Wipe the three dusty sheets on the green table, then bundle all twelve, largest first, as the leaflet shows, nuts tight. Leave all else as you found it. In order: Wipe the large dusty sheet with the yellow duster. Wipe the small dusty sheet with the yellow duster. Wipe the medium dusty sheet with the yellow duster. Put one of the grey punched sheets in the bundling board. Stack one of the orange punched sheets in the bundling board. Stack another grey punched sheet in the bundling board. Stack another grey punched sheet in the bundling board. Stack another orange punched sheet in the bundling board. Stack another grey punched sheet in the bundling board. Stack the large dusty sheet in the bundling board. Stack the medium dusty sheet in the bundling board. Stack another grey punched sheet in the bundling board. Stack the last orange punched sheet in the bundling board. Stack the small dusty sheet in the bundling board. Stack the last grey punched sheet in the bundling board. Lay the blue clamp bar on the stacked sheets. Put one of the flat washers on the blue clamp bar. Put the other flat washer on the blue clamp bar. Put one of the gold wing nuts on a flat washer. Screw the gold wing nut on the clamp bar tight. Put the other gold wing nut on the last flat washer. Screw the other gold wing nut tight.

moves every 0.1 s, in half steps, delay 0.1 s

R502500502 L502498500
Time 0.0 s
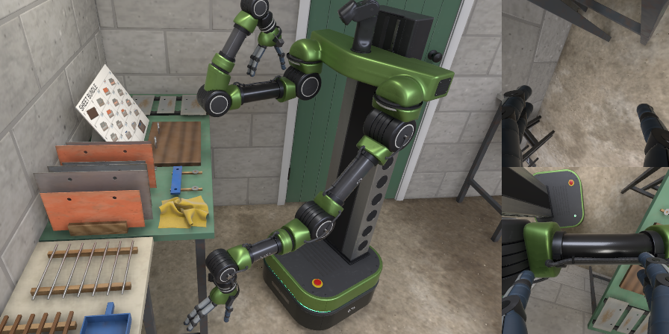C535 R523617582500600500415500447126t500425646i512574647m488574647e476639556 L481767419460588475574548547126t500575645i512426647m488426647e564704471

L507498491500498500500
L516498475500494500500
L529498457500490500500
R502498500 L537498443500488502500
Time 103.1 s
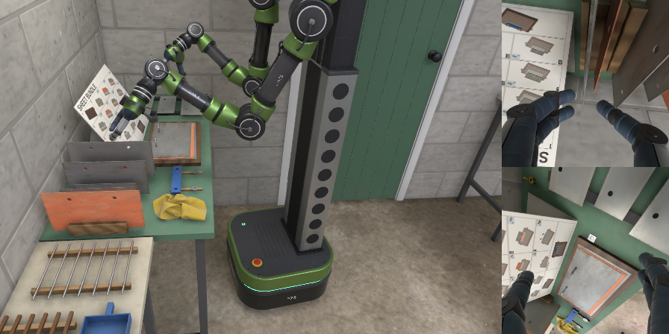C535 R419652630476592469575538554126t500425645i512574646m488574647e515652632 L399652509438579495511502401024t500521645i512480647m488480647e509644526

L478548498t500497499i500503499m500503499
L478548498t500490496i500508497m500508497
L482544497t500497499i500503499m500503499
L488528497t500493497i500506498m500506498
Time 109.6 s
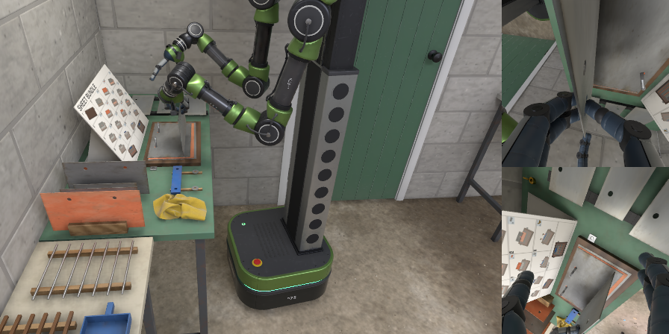C535 R419652630476592469575538554126t500425645i512574646m488574647e515652632 L440660577514577562402519498000t500506644i512494646m488494646e524649528

L435528491497486458500
L435536493495484460500
L439544493491482461500
L445550494487480463500
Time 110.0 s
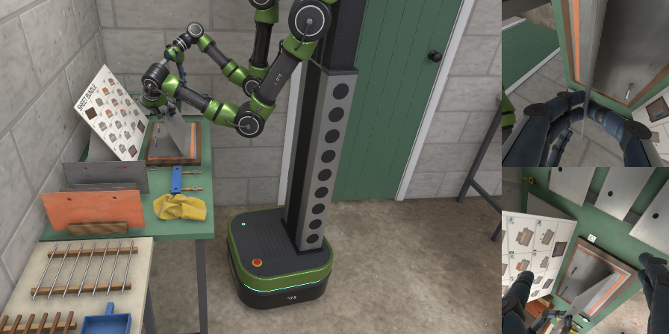C535 R419652630476592469575538554126t500425645i512574646m488574647e515652632 L427664576530571564412546491000t500506644i512494646m488494645e507643530

L448554496483480465500
L453556496481480467500
L462552497482484473500
L472544498484488479500m500522488
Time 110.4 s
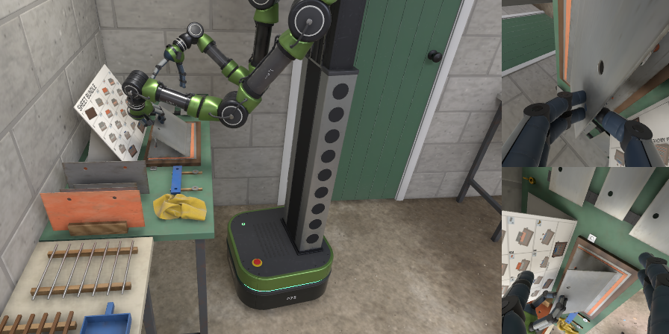C535 R419652630476592469575538554126t500425645i512574646m488574647e515652632 L418673575539568562426564477000t500508645i512494646m488495645e494635532

L484528499489492489500
hold
L500502500496498502500
hold
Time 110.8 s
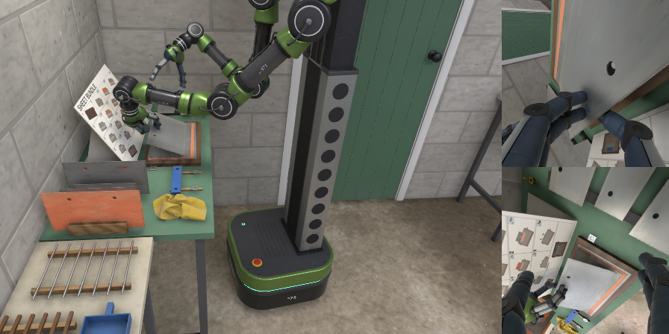C535 R419652630476592469575538554126t500425645i512574646m488574647e515652632 L414679574544567560435569469000t500509645i512494646m488495645e487630534

hold
hold
L502504500500498500500
L504506500500498496500t500468478
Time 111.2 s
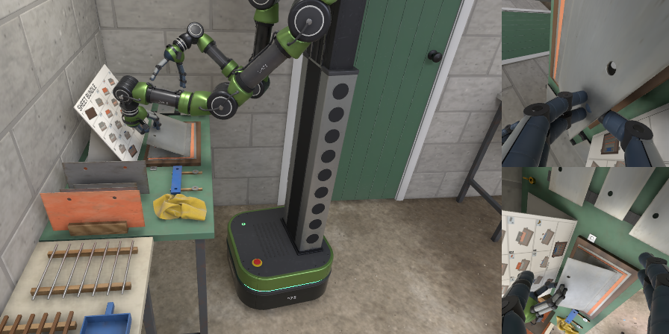C535 R419652630476592469575538554126t500425645i512574646m488574647e515652632 L414679575543568559435569469000t500509645i512494646m488495645e487630534

L504510500499498492500
L504512500499500492500
L504514500499500492500
L502512498501500492500
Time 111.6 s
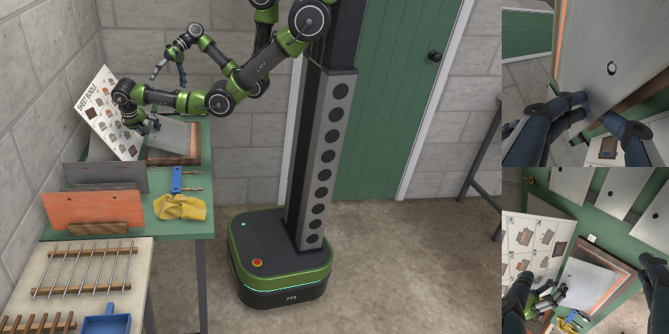C535 R419652630476592469575538554126t500425645i512574646m488574647e515652632 L414681575546565560438572469000t500509645i512494646m488495645e485628534

hold
hold
Lt500467478i500525485m500521489
L504498500
hold
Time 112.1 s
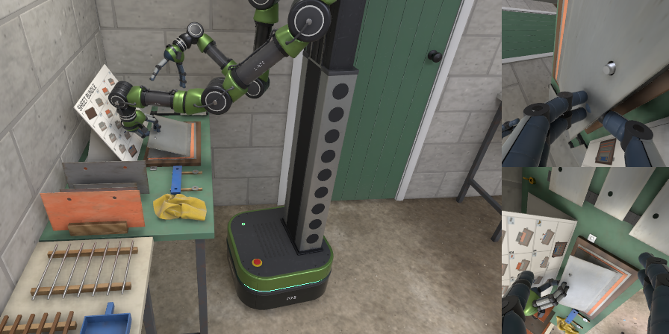C535 R419652630476592469575538554126t500425645i512574646m488574647e515652632 L414682574549562560442576469000t500509645i512494646m488495645e482625534

hold
L506508501t500482491i500514494m500511495
L508514501t500499500i500501500m500501500
L506516501499500506500t500501500i500499500m500498500
L504514500499500510500t500502499i500497500m500496500
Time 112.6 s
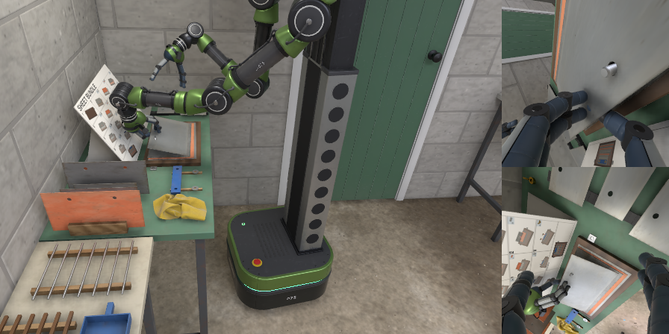C535 R419652630476592469575538554126t500425645i512574646m488574647e515652632 L414683575549563560442575469000t500511646i512494646m488496645e482626534

L494508497497500518500t500502499i500496500m500495500
L485502493496500526500t500505499i500490501m500491501
L479488492496500528500t500510498i500484500m500487501
L483472489496500526500t500509498i500488500m500488501
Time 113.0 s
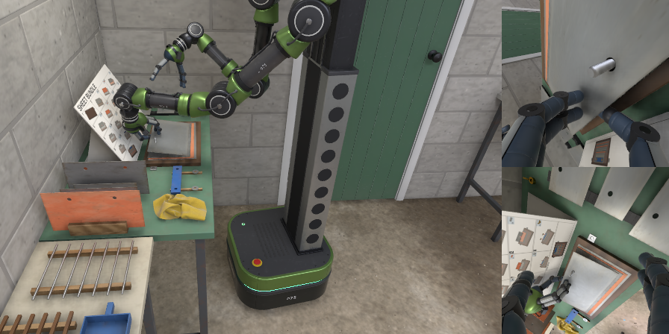C535 R419652630476592469575538554126t500425645i512574646m488574647e515652632 L413686574544567559436570468010t500517647i512490646m488490645e486629534

L489436485497498518500t500506498i500493500m500492501
L496410476497494512500
L499406444493484511500t500498501
L501424412489476513500t500497501
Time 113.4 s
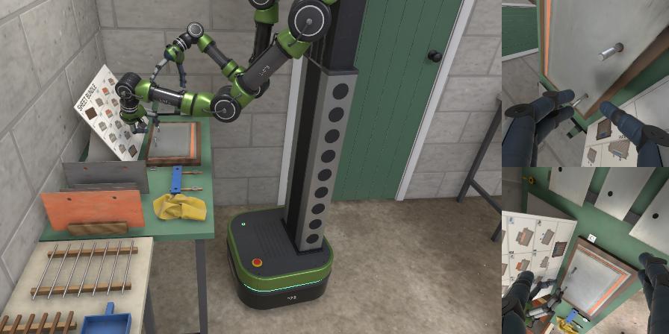C535 R419652630476592469575538554126t500425645i512574646m488574647e515652632 L410677572534574558428560466031t500526645i512478646m488479646e489632533

L502444383487468515500m500499500
L504456373487466515500
L503464369485464515500t500499500
L503466369485464517500
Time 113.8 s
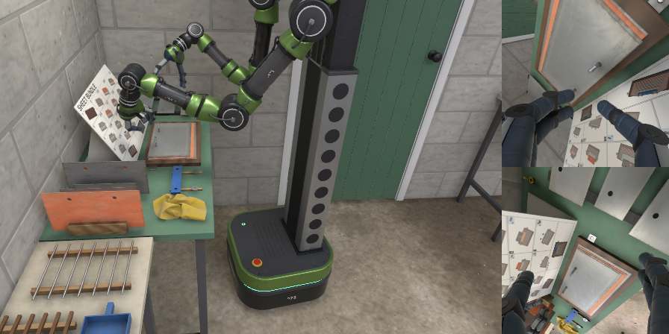C535 R419652630476592469575538554126t500425645i512574646m488574647e515652632 L409665552515581557431550448028t500524645i512478646m488478646e495637527

L503468369485462517500
L505468369485462517500
L505470369485462517500
L505470367483462517500
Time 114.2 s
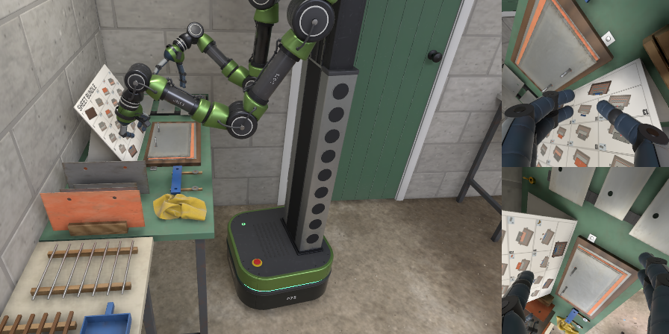C535 R419652630476592469575538554126t500425645i512574646m488574647e515652632 L409660529494586551440538429028t500523645i512478646m488478646e501640521

L505472369483462517500
L503472369483462517500
L503474369485462517500
L503474369486462519500
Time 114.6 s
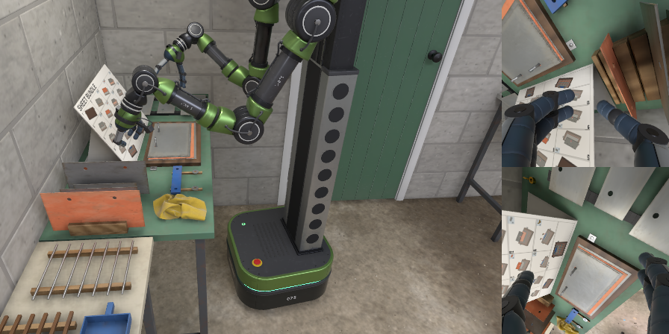C535 R419652630476592469575538554126t500425645i512574646m488574647e515652632 L409655507474588539455525414028t500523645i512478646m488478646e505642516

L503474369486460519500
L503474369484460519500
L503476369483460517500
L503476371485460517500
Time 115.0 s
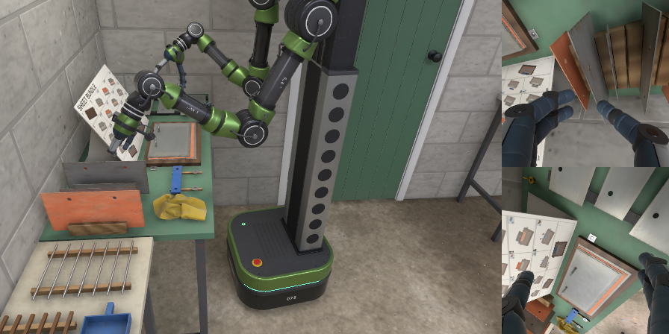C535 R419652630476592469575538554126t500425645i512574646m488574647e515652632 L408652486459587526472515405028t500523645i512478646m488478646e508643512

L501478371485460517500
L499478372485460517500
L497482372485460517500
L498488378485462517500
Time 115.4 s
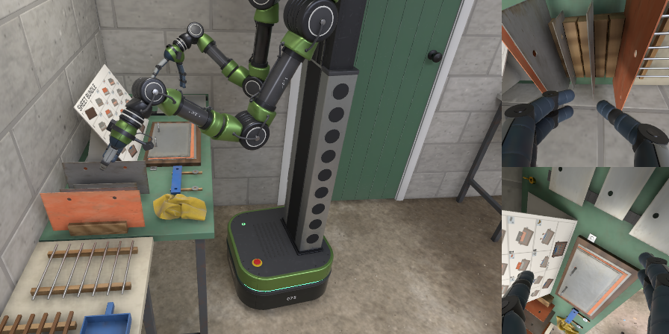C535 R419652630476592469575538554126t500425645i512574646m488574647e515652632 L408647461445583505497504400028t500523645i512478646m488478646e508642507

L499516412489472513500
L500540450
L502540480496494504500
hold
